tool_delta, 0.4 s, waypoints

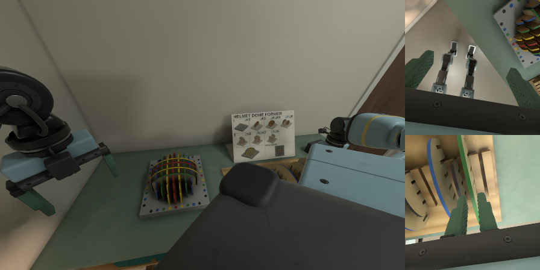R 580 486 470, 0 100 -1, 98 0 18, 16. L -261 266 181, 0 100 0, 66 0 75, 110. Base. Head -49 34. Camera 624, 0 56 83, 100 0 0

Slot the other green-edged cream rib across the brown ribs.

R500500513 L500500500500500500500 B500500500
